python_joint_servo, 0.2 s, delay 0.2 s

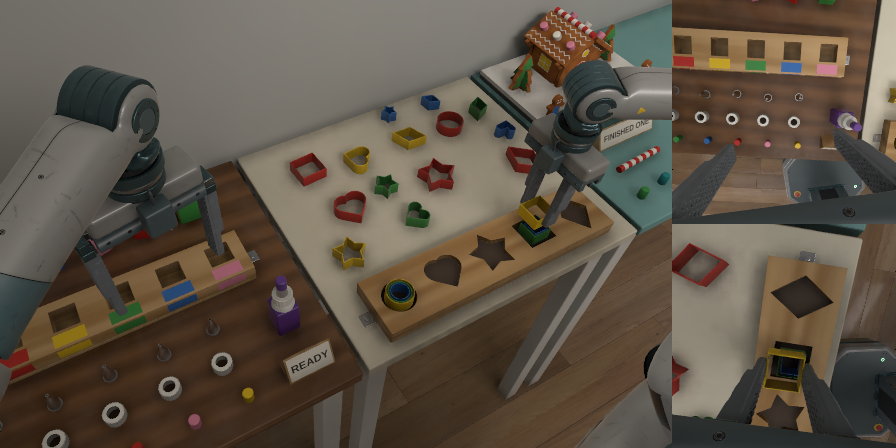R joints 116 79 -108 131 -83 91 -28, 419 -412 81, 2 0 -100, -98 19 -2, 46. L joints 115 36 -92 95 111 -101 60, 593 195 253, 0 0 -100, 0 -100 0, 128. Torso joints 570. Base. Camera 147 314 865, 47 -42 -78, -65 -76 2
right.servo_j([2.020, 1.376, -1.893, 2.284, -1.443, 1.593, -0.483])
right.gripper.move(0.046)
left.servo_j([2.008, 0.631, -1.606, 1.655, 1.945, -1.760, 1.054])
left.gripper.move(0.128)
torso.move(0.570)
base.move(0.000, 0.000, 0.000)

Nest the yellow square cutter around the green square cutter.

right.servo_j([2.016, 1.381, -1.890, 2.306, -1.435, 1.598, -0.454])
right.gripper.move(0.043)
